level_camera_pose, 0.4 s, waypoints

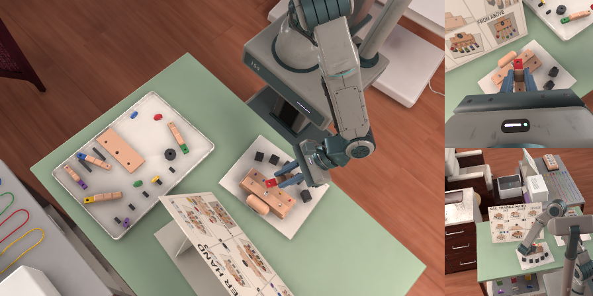R 218 956 337, -65 74 -19, -28 0 96, 21. Base. Camera 1904, 6 91 40, 100 -7 0
R554739334435574481472500596021 B500500500

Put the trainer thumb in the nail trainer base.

R571744328436574479468500595000
